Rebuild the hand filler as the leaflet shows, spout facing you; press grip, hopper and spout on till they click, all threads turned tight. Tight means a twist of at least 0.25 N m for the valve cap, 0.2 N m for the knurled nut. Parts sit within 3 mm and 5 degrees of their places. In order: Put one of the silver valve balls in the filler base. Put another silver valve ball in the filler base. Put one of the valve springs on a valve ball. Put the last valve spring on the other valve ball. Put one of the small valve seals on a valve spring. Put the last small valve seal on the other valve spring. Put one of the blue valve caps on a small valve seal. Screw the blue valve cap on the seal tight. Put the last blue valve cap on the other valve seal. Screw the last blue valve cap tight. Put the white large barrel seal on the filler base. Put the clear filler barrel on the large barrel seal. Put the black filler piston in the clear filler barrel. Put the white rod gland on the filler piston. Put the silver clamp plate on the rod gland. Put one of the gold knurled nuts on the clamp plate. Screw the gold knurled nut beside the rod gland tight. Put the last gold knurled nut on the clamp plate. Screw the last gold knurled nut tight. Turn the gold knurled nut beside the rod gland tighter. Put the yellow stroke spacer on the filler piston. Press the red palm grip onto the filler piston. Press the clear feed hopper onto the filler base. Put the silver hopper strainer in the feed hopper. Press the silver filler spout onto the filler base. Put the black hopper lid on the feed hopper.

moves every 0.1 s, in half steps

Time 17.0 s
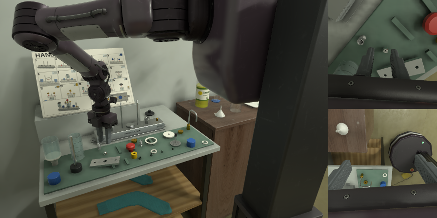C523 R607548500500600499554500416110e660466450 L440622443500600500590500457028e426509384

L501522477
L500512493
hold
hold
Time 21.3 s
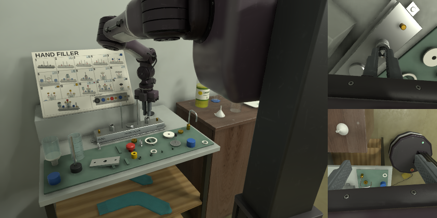C523 R607548500500600499554500416110e660466449 L480616500500600500590500457013e459515436

hold
hold
hold
L501504496
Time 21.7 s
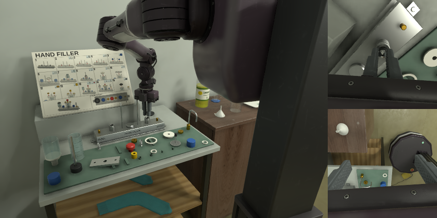C523 R607548500500600499554500416110e660466449 L480616500500600500590500457013e459515436

L501510496
L501512496
L499510497
hold
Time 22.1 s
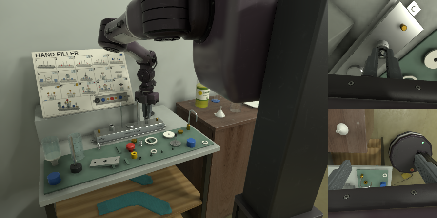C523 R607548500500600499554500416110e660466449 L480619500500600500590500457013e460517436

hold
hold
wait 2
L498498496
hold
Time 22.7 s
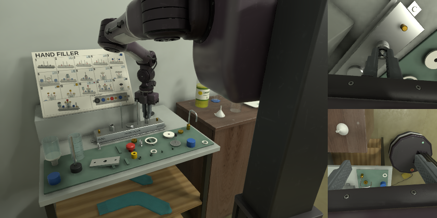C523 R607548500500600499554500416110e660466449 L480619500500600500590500457013e459517436

hold
hold
L499498497500500500509
hold
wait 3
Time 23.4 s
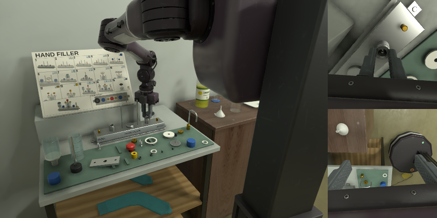C523 R607548500500600499554500416110e660466449 L480619500500600500590500457022e460517436

hold
hold
hold
L498478496500500500508
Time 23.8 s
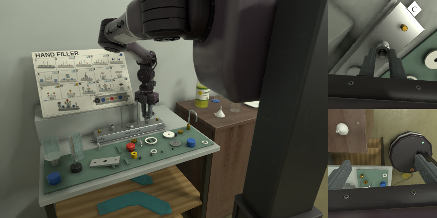C523 R607548500500600499554500416110e660466449 L480618500500600500590500457022e460517436

L497456493
L497430486
L497414476e470450487
L496408466e468428484
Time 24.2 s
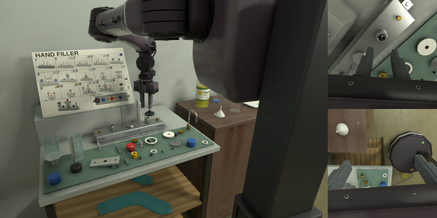C523 R607548500500600499554500416110e660466449 L480602497500600500590500457030e454509433

L493422452e463430476
L491472434e461466465
L489528419e459504461
L490556414e463524461
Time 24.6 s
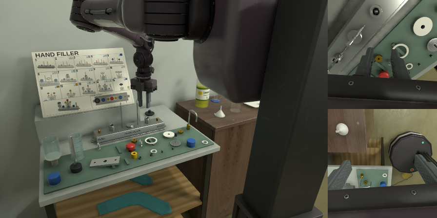C523 R607548500500600499554500416110e660466449 L478600482500600500590500457030e444500425

L490562417e467534459
L491562420e472536460
L492560421
L492556428
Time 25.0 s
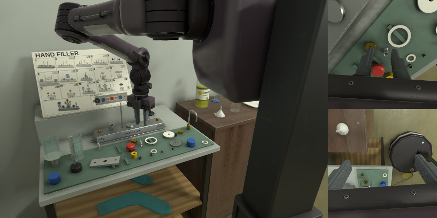C523 R607548500500600499554500416110e660466450 L476614465500600500590500457030e437507415

L494550441
L496540462
L498528482
L499514494
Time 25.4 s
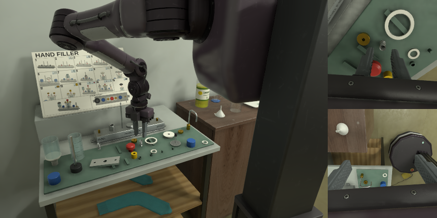C523 R607548500500600499554500416110e660466450 L475622458500600500590500457030e435511411

hold
L501498498
hold
L501498498
L509496508
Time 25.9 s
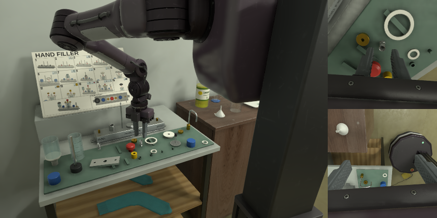C523 R607548500500600499554500416110e660466450 L476622458500600500590500457030e435512411

L519492518
L530490527
L533492529
L525502521
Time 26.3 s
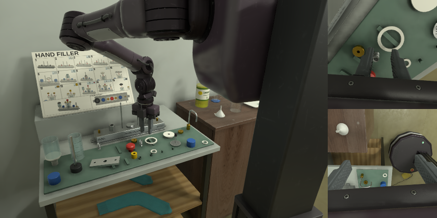C523 R607548500500600499554500416110e660466450 L482621465500600500590500457030e439512417

L512510508
L503508499
hold
hold
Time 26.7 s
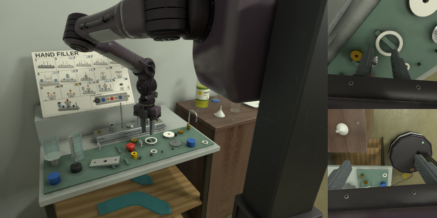C523 R607548500500600499554500416110e660466450 L483622465500600500590500457030e440514418

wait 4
L501500498
hold
hold
L498498499
hold
L493496493
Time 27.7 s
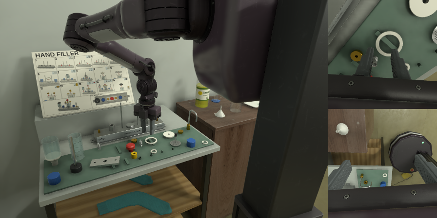C523 R607548500500600499554500416110e660466450 L483622465500600500590500457030e440514418

L485492483
L475490472e483486479
L467490464
L469496470
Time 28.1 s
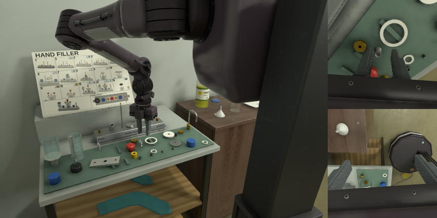C523 R607548500500600499554500416110e660466450 L478620460500600500590500457030e436511413

L482508481
L492512490
hold
hold
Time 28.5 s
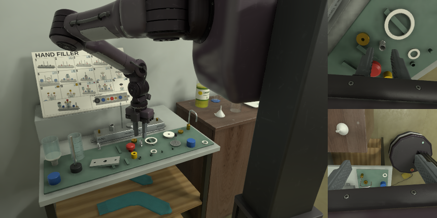C523 R607548500500600499554500416110e660466450 L475622458500600500590500457030e435512411

L501500498
hold
L505496503
L516492513
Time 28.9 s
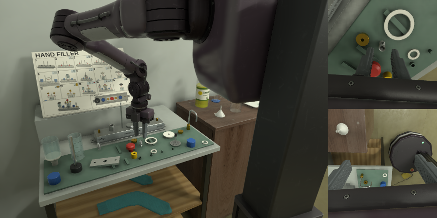C523 R607548500500600499554500416110e660466450 L476622458500600500590500457030e435512411

L525490524
L532490531
L530496527
L517508514
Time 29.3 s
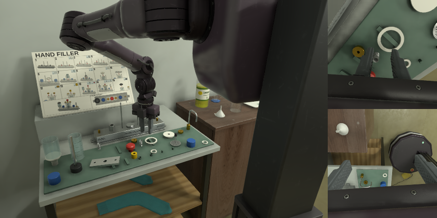C523 R607548500500600499554500416110e660466450 L482621465500600500590500457030e439513417

L505510503
L501506498
hold
hold
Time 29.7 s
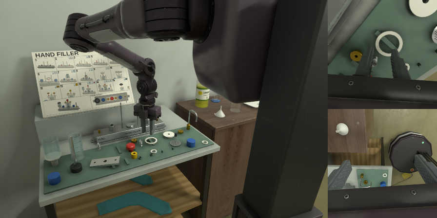C523 R607548500500600499554500416110e660466449 L483622465500600500590500457030e440514419

hold
L489494488
L478490478
L469490467e480482475
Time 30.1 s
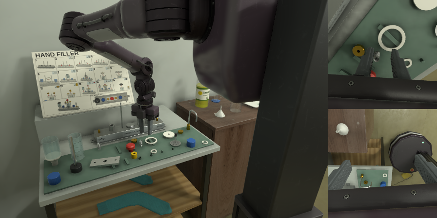C523 R607548500500600499554500416110e660466450 L480621463500600500590500457030e438513416

L467492464e479488470
L476500475e485498476
L487512487e497506493
L496510495e504504505
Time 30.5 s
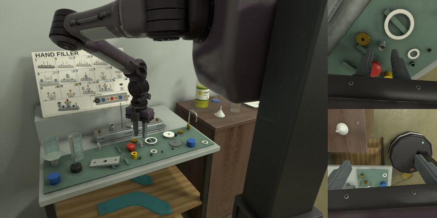C523 R607548500500600499554500416110e660466450 L475622458500600500590500457030e435511411

hold
hold
hold
L499512497
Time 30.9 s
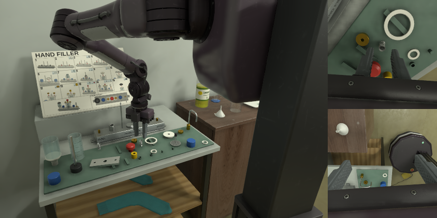C523 R607548500500600499554500416110e660466450 L475623458500600500590500457030e435511411

L498526499
L498530499
L499526497
L499514497
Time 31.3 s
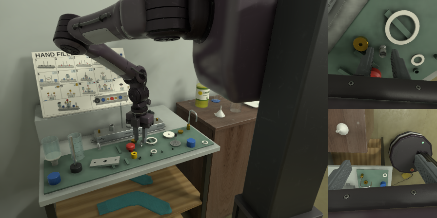C523 R607548500500600499554500416110e660466450 L475629458500600500590500457030e436515412

L501504498
hold
L499498497500500500480
L499498497
hold
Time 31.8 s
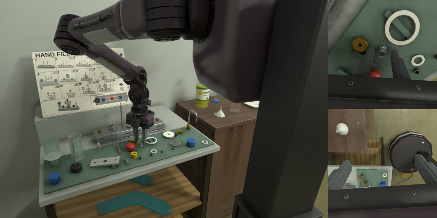C523 R607548500500600499554500416110e660466450 L475629458500600500590500457023e437515412

hold
hold
hold
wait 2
L498480499
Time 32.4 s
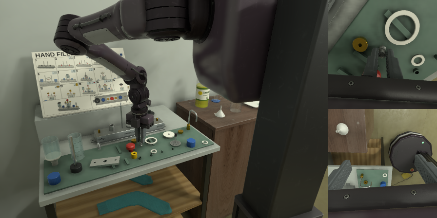C523 R607548500500600499554500416110e660466450 L475629458500600500590500457013e437515412

L492460504
L468448520
L442448534
L425454541
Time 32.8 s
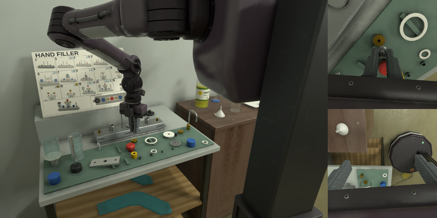C523 R607548500500600499554500416110e660466450 L466618464500600500590500457013e434510410

L419462547e499474504
L416468550e506476516
L416472550
L424480543
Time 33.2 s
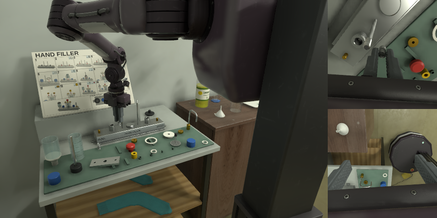C523 R607548500500600499554500416110e660465450 L448611475501600500590499457013e434505411

L434488538
L457502525
L478512512
L493510503
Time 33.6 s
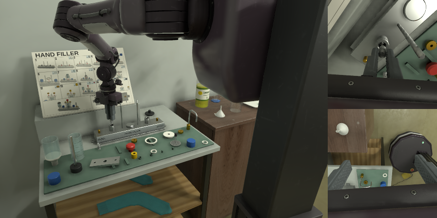C523 R607548500500600499554500416110e660466450 L440612480500600500590499457013e437506415

hold
hold
L499498497
hold
L501506498
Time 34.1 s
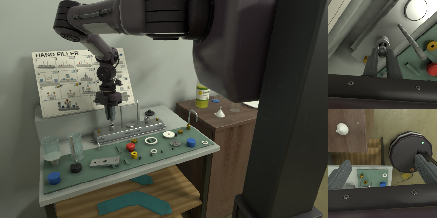C523 R607548500500600499554500416110e660466449 L439612480500600500590500457013e437506415

L501514498
L501516498
L501516498
L499518497
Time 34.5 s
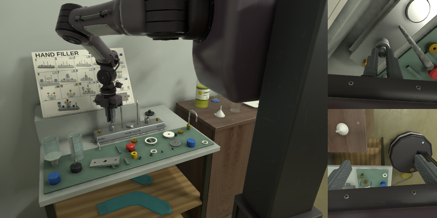C523 R607548500500600499554500416110e660466450 L440616480500600500590500457013e438508416

L499518497
hold
hold
hold
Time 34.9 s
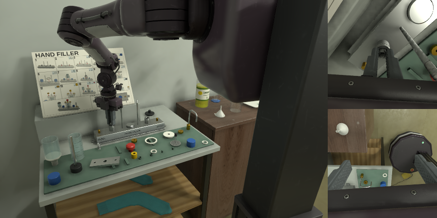C523 R607548500500600499554500416110e660466450 L440618480500600500590500457013e438509416

L501500496500500500510
L501500496500500500509
hold
hold
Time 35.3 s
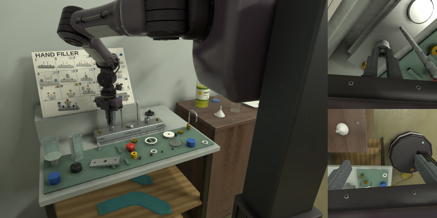C523 R607548500500600499554500416110e660466450 L440618480500600500590500457013e438509416

L501500498
hold
hold
hold
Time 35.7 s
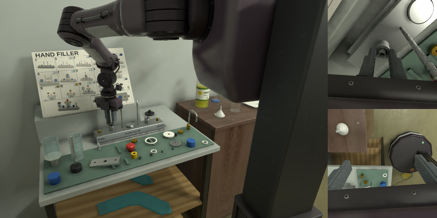C523 R607548500500600499554500416110e660466450 L440619480500600500590500457022e438509416

L499480494500500500508
L497464486
L490472457
L482492426
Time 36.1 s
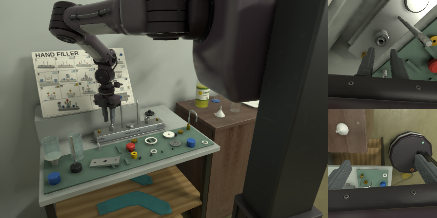C523 R607548500500600499554500416110e660466449 L438614474500600500590500457030e435507411

L474510409e467492430
L474520409e473496432
L479524419e480502439
L483526431e487504451
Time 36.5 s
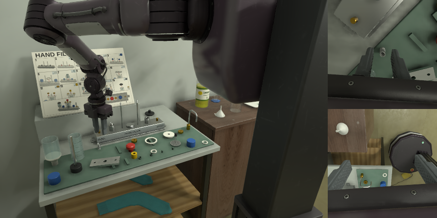C523 R607548500500600499554500416110e660466449 L433618455500600500590500457030e428506396

L489524455500500500500e494504477
L495520478
L500512493
hold
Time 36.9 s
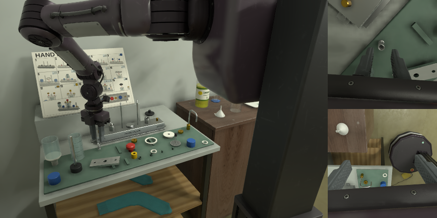C523 R607548500500600499554500416110e660466450 L432622451500600500590500457030e427507392

hold
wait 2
L500512500
L498526503
L499530502
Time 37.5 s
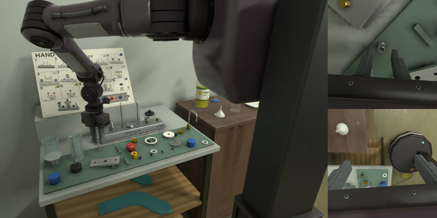C523 R607548500500600499554500416110e660466450 L431625451500600500590500457030e428508394

L500524500
L501514498
hold
hold
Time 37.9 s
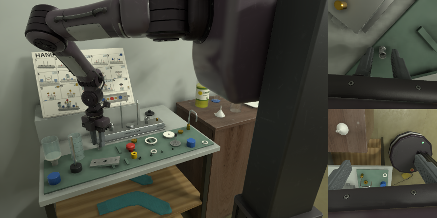C523 R607548500500600499554500416110e660466450 L431629451500600500590500457030e428510395

L501498498500500500480
hold
hold
hold
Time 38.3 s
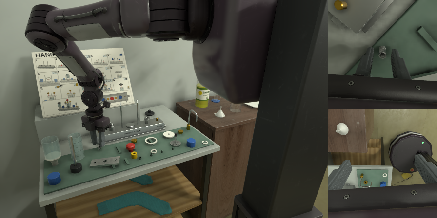C523 R607548500500600499554500416110e660466450 L431629451500600500590500457030e428510395

hold
hold
hold
hold
L503478499502500501497
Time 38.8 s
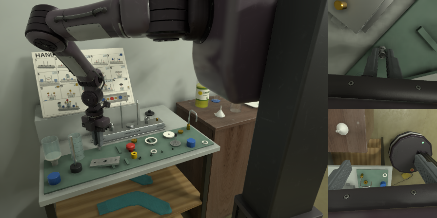C523 R607548500500600499554500416110e660466450 L431629451500600500590500457013e428510395

L510460499502500501506
L540456505
L572462511
L589470521e508492534
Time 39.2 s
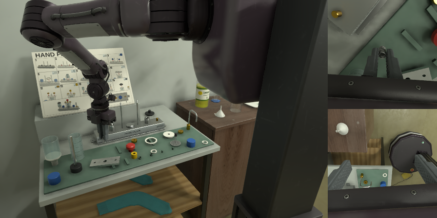C523 R607548500500600499554500416110e660466450 L439621453500600501590500457013e428507393

L596478530
L592480539
L586480547
L580480557
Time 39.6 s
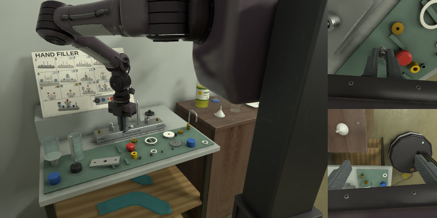C523 R607548500500600499554500416110e660466449 L460616462500600500590500457013e432507405

L571480563
L562480572e550498581
L554482581
L543484588500500500500
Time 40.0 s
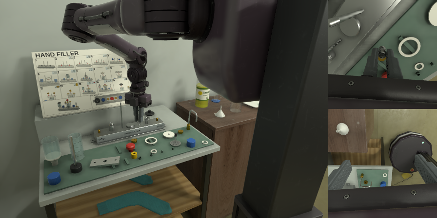C523 R607548500500600499554500416110e660465450 L473612478500600500590500457013e442507422

L535488588
L525490581
L516496570
L508506546
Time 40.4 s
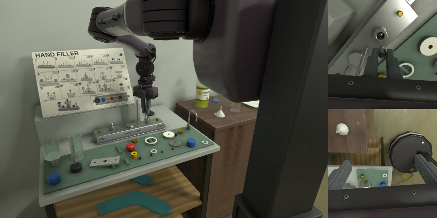C523 R607548500500600499554500416110e660466450 L480611497500600499590500457013e455509435

L503512521
L498508506
hold
hold
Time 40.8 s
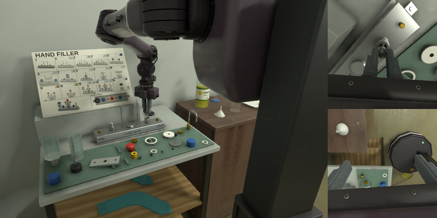C523 R607548500500600499554500416110e660466449 L480612500500600500590500457013e458510437

hold
L499508497
L499514497
L501518496
